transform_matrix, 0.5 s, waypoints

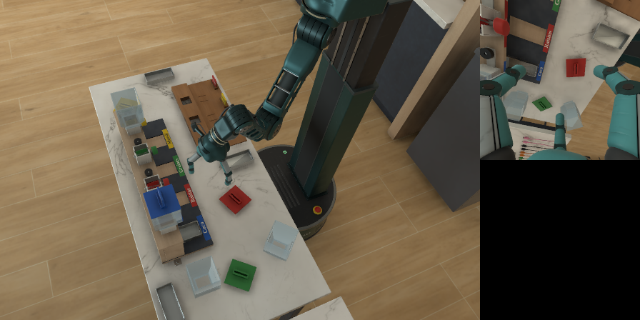R 501 204 256, 0 0 -100, -98 18 0, 121, tips 0 -69 153, 59 34 153, -60 35 153. Base. Camera 747 850 1347, -26 -49 -83, -92 38 6
matrix: -0.181 -0.983 0.000 0.501 -0.983 0.181 0.000 0.204 0.000 0.000 -1.000 0.256; gripper: 0.121; thumb: 0.000 -0.069 0.153; index: 0.059 0.034 0.153; middle: -0.060 0.035 0.153
base: 0.000 0.000 0.000

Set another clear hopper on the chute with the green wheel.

matrix: -0.246 -0.969 -0.001 0.404 -0.969 0.246 0.004 0.369 -0.003 0.002 -1.000 0.205; gripper: 0.122; thumb: 0.000 -0.070 0.152; index: 0.060 0.034 0.153
